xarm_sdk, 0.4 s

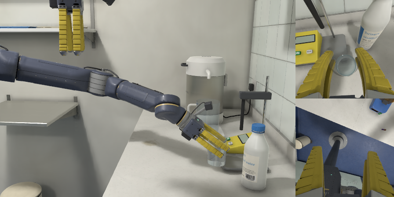R 429 -123 421, 0 0 -100, 5 -100 0, 110. L 893 45 84, 79 -20 -57, -24 -97 1, 59. Camera 540 -857 468, 10 97 -22, 100 -10 0
right.set_servo_cartesian([429.1, -123.5, 421.4, 179.9, 0.0, 3.1])
right.set_gripper_position(849)
left.set_servo_cartesian([892.7, 44.7, 84.4, 179.4, -54.9, -13.1])
left.set_gripper_position(456)

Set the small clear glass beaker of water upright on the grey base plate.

right.set_servo_cartesian([429.0, -123.7, 421.4, 180.0, 0.0, 3.1])
left.set_servo_cartesian([966.1, 72.5, 84.4, 179.7, -54.7, -3.2])
left.set_gripper_position(410)
